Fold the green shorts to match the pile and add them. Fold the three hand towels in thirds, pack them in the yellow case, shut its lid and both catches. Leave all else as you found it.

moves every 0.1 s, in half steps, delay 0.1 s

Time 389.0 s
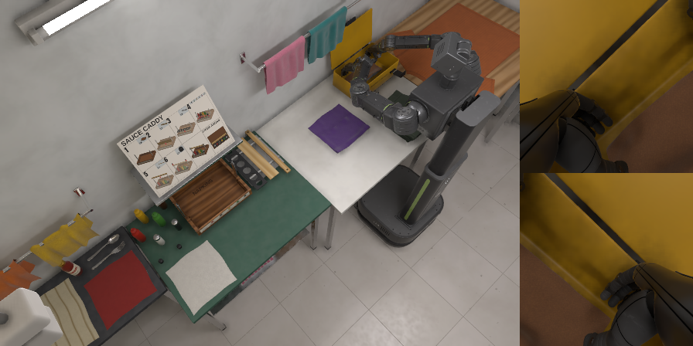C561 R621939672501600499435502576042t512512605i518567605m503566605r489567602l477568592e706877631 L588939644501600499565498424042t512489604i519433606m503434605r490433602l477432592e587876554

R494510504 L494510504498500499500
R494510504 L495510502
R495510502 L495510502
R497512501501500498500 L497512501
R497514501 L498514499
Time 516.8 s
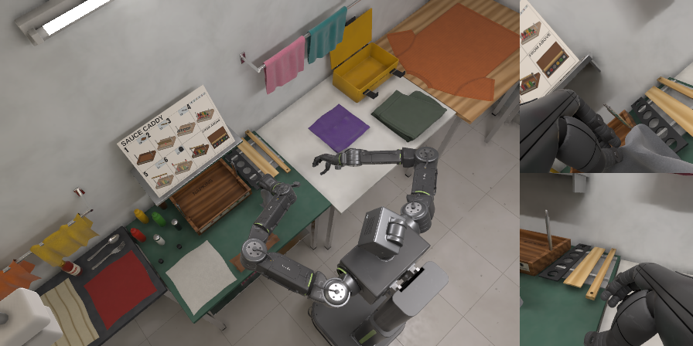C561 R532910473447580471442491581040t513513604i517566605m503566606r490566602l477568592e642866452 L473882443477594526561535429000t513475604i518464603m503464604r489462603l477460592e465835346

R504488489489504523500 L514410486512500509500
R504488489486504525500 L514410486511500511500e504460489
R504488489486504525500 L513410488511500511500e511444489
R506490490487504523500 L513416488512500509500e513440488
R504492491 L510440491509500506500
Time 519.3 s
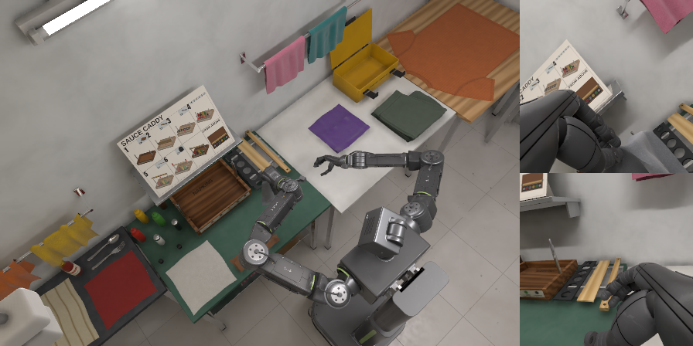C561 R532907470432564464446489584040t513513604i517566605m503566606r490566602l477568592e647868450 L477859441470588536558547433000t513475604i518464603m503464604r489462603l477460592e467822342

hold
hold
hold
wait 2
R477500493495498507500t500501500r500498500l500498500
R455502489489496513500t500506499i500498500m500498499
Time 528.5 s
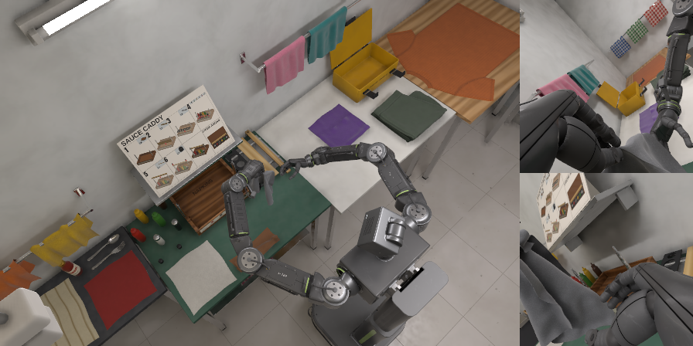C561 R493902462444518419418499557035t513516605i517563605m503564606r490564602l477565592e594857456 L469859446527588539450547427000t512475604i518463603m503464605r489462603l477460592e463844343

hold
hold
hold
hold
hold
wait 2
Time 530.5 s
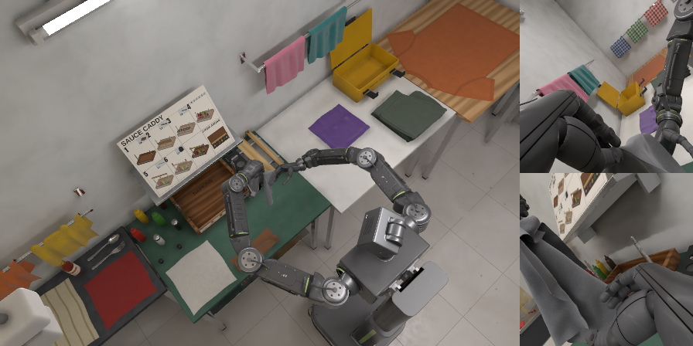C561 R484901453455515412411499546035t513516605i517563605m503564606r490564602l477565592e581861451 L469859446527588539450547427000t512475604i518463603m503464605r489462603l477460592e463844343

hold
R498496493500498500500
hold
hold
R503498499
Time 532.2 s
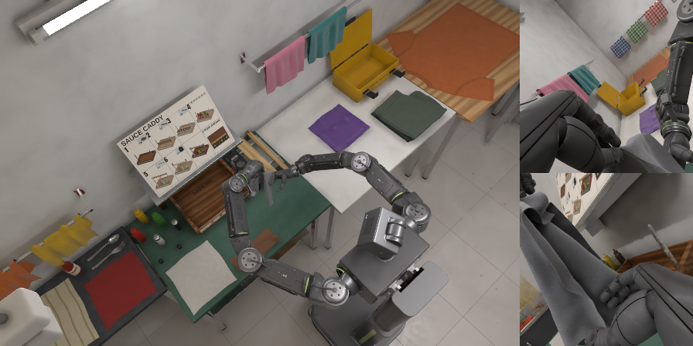C561 R478902444458515411410499543035t513516605i517563605m503564606r490564602l477565592e578862449 L469859446527588539450547427000t512475604i518463603m503464605r489462603l477460592e463844343

R491500468
R493500469
R496500477e489500496
R499500487e491498494
hold
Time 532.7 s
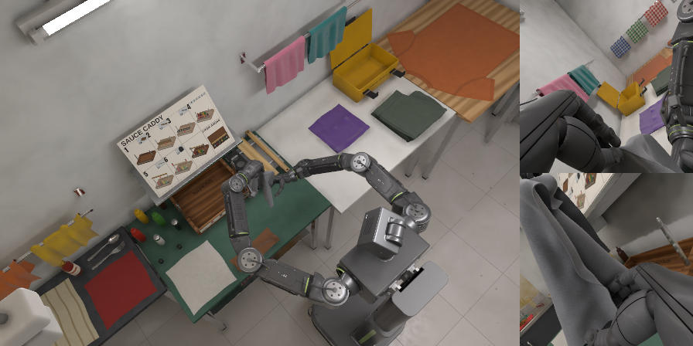C561 R476902439458514411410499543035t513516605i517563605m503564606r490564602l477565592e577861448 L469859446527588539450547427000t512475604i518463603m503464605r489462603l477460592e463844343

hold
hold
hold
hold
hold
hold
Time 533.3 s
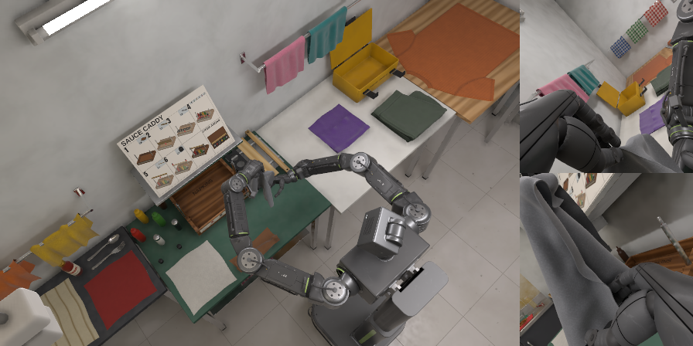C561 R476902439458515411410499543035t513516605i517563605m503564606r490564602l477565592e577861448 L469859446527588539450547427000t512475604i518463603m503464605r489462603l477460592e463844343

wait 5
Rt500505500i500496501m500494500r500495500l500496500
hold
Rt500505500i500495500m500494500r500495500l500496500
Rt500505500i500493500m500494500r500495500l500495500
Rt500504500i500493500m500494500r500495500l500495500
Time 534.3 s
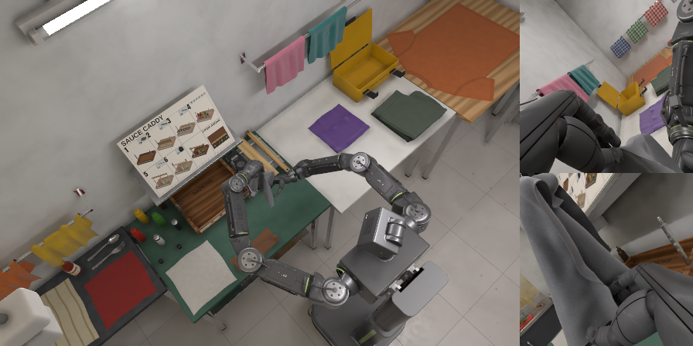C561 R476902439458515411410499543026t513520605i517559606m503558606r490559602l477561592e577861448 L469859446527588539450547427000t512475604i518463603m503464605r489462603l477460592e463844343

Rt500504500i500494500m500494500r500495500l500495500
Rt500504500i500493500m500494500r500495500l500494500
Rt500505500i500493500m500494500r500495500l500494500
Rt500505500i500493500m500494500r500495500l501494500
Rt500505500i500493499m500494499r500495500l501494500
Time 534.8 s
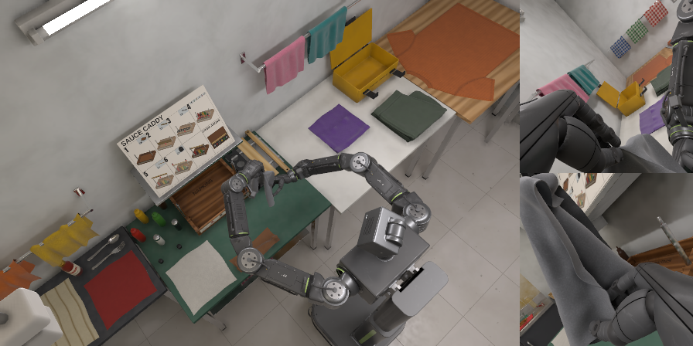C561 R476902439458515411410499543008t513527605i517548606m503547606r490550602l476552592e577861448 L469859446527588539450547427000t512475604i518463603m503464605r489462603l477460592e463844343

Rt500505499i500493498m500494499r500495500l500494500
Rt500505500i500494499m500494500r500495500l500494500
Rt500505500m500495500r500494500l500494500
Rt500506500i500496499r500494500l500495499
Rt500506499r500495500
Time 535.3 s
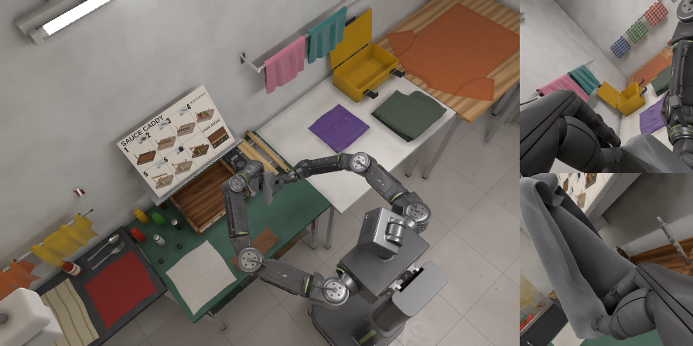C561 R476902439458515411410499543000t513530606i518542605m503540606r490543603l477543592e577861448 L469859446527588539450547427000t512475604i518463603m503464605r489462603l477460592e463844343

Rt501512496i499494498m501496498
Rt502518493i499491496m501494497
Rt502520492i498489495
hold
Ri496491496
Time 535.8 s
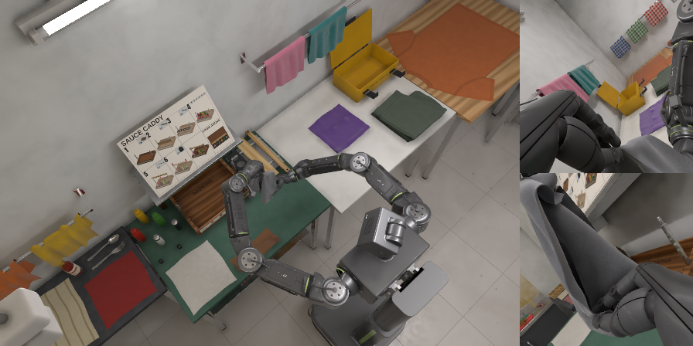C561 R476902439458515411410499543000t513533605i521539604m503539606r490538603l477540591e577861448 L469859446527588539450547427000t512475604i518463603m503464605r489462603l477460592e463844343

Ri495493497
Ri497491496
hold
hold
hold
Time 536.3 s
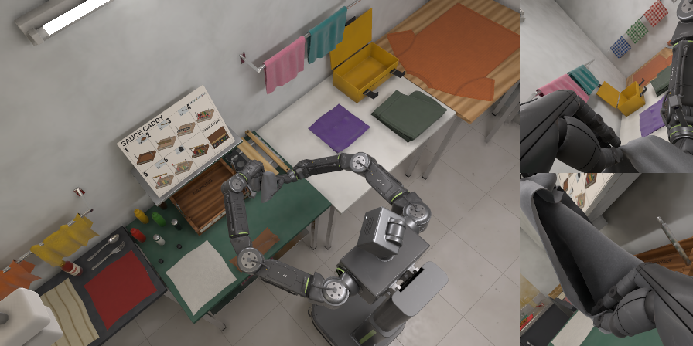C561 R476902439458515411410499543000t512534605i521538604m503539606r490538603l477540591e577861448 L469859446527588539450547427000t512475604i518463603m503464605r489462603l477460592e463844343

Ri495493497
hold
hold
Ri499491496
hold
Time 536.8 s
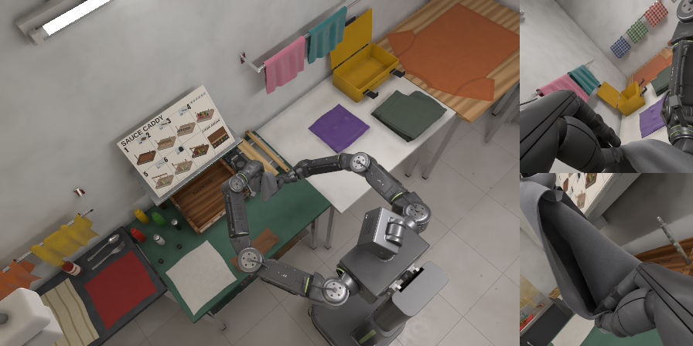C561 R476902439458514411410499543000t510534604i516540605m503539606r490538603l477540591e577861448 L469859446527588539450547427000t512475604i518464603m503464605r489462603l477460592e463844343

hold
hold
hold
hold
hold
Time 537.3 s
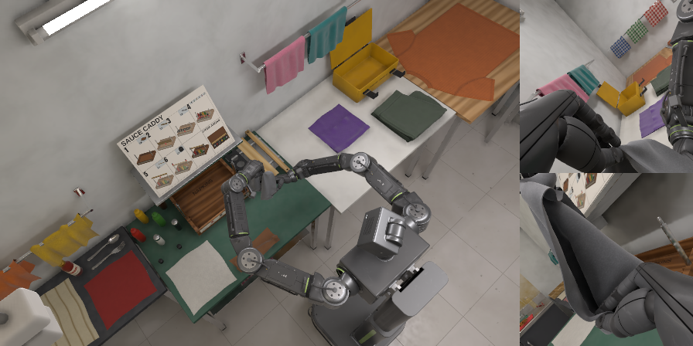C561 R476902439458514411410499543000t509535604i515540605m502540606r490538603l477540591e577861448 L469859446527588539450547427000t512475604i518464603m503464605r489462603l477460592e463844343

hold
hold
hold
hold
hold
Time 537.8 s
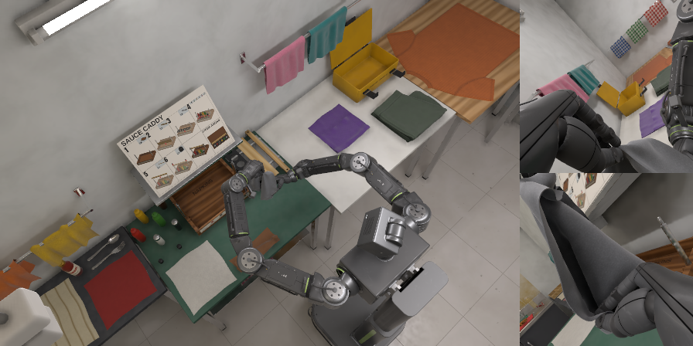C561 R476902439458514411410499543000t510535604i515540605m502540606r490538603l477540591e577861448 L469859446527588539450547427000t512475604i518464603m503464605r489462603l477460592e463844343

hold
hold
hold
hold
hold
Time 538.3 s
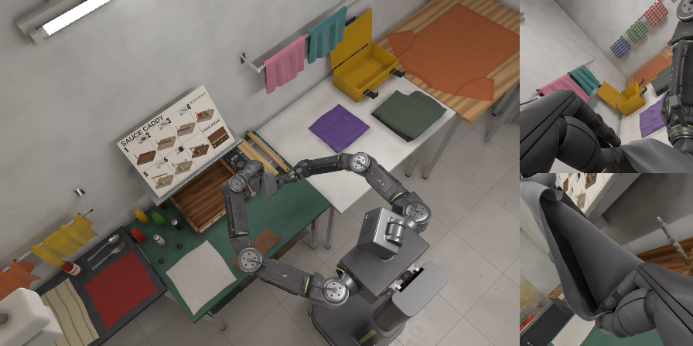C561 R476902439458514411410499543000t510535604i515540605m502540606r490538603l477540591e577861448 L469859446527588539450547427000t512475604i518464603m503464605r489462603l477460592e463844343

hold
R519492512510508497500 L504500495499488502500
R536484527520514493500 L504504489499476502500
R551478540528518490500 L506504485499466502500
R557476540529520486500 L509504482500462500500
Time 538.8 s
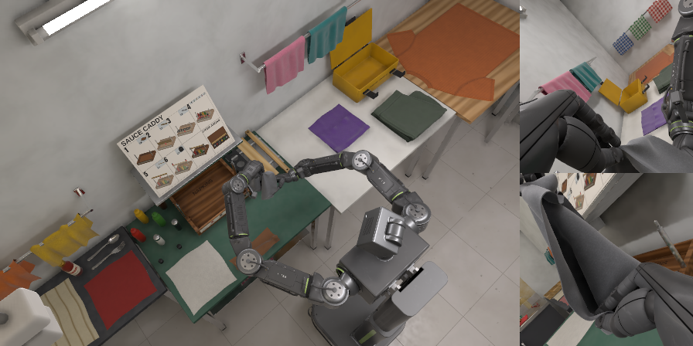C561 R478902442454521414412498547000t510535604i515540605m502540606r490538603l476540591e583856453 L469860445523589540456546423000t512475604i518464603m503464605r489462603l477460592e461843338

R555476539531520487500 L508504484500462500500
R555476541531520487500 L507506483498462499500e495458459
R553476540531520487500 L506506485497464501500e500448463
R554476538531520487500 L507506483497464501500e505434472
R548474530531518487500 L510508485497464501500e513422479
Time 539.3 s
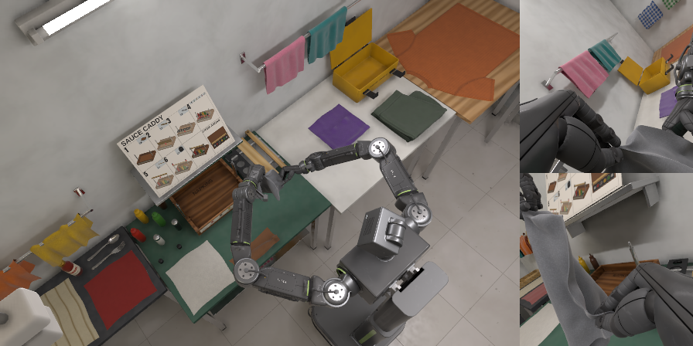C561 R489898451445543429420495559000t510535604i515540605m502540606r490538603l477540591e599846458 L470861443511589544478545414000t512475604i518464603m503464605r489462603l477460592e460834329

R543472521532518485500 L512510485498464499500
R537470515533516483500 L515512484498466499500e526416500
R534470511533516483500 L515514484496468499500e517448500
R533470509533516483500 L515514484496468499500e504490501
R533470509533518483500 L514514486496466499500
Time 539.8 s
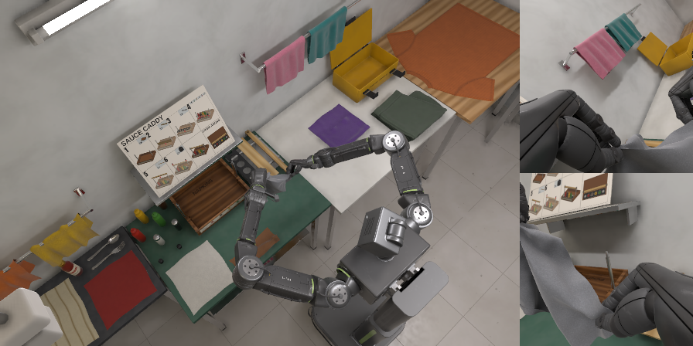C561 R497893457443564449427488567000t510535604i515540605m502540606r490538603l477540591e609839459 L472864440500590544500544410000t512475604i518464603m503464605r489462603l477460592e463820327

R532472511533518483500 L513512488497466501500
R532470511533518483500 L513510490497464501500
R532470511533518483500 L513512488497466501500
R531470508533516483500 L513512488496466499500
R526472504531514482500 L513514488498468499500
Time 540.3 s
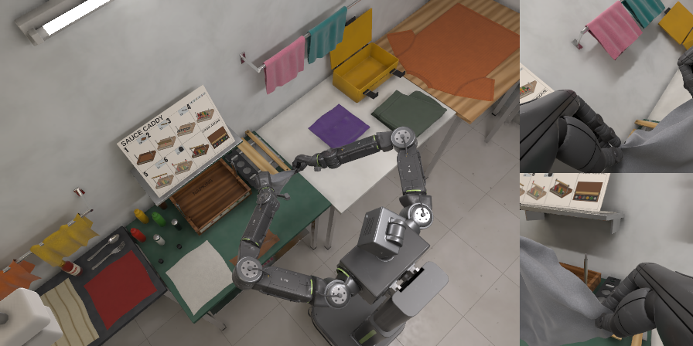C561 R503888460446579471434481572000t510534604i515540605m502540606r490538603l477540591e614833458 L473867438491591541520542411000t513475604i518463603m503464605r489462603l477460592e462824327

R521472502532514480500 L511514489498470499500
R518472498532512480500 L510516491498472499500
R514472497532512478500 L510516491498474499500e507498526
R514472497532512478500 L512516492498474499500
R514472497530512478500 L513516490496474499500
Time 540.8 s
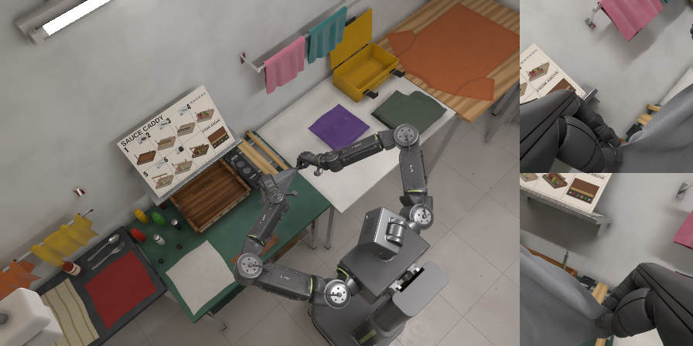C561 R508882462456590498438472573000t510534604i515540605m502540606r490538603l477540591e612823456 L475870436483592536541540418000t513475604i518463604m503463605r489462603l477460592e462826332

R514472497530512479500e473470487 L513516490496474499500
R514472497532512480500e476478490 L511516489496474499500e515490534
R514474497532512480500e474480490 L512518492498474499500e516488536
R512474496530510479500 L510516491497474501500
R510482497521508485500
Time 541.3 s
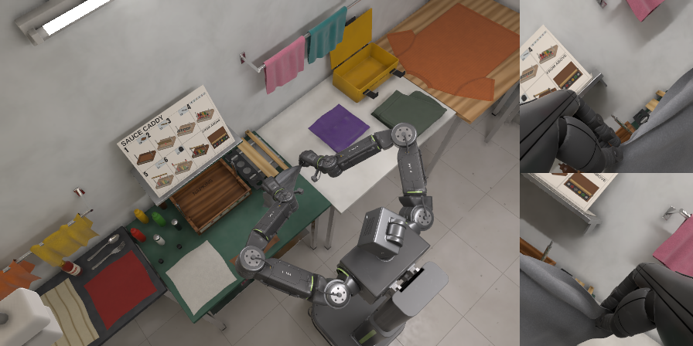C561 R511877462469593519440465572000t510534604i515540605m502540606r490538603l477540591e609818454 L477874434478593531555538425000t513475604i518463604m503463605r489462603l477460592e464824337

L504504495497490501500
hold
R503498499
hold
R503498499
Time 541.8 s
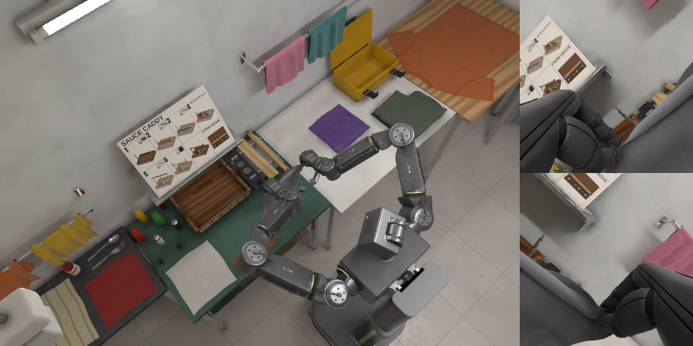C561 R512875463476593529440463571000t510534604i515540605m502540606r490538603l477540591e606815452 L478875434476593528560537430000t513475604i518463604m503463605r489462603l477460592e466824341

hold
hold
hold
hold
hold
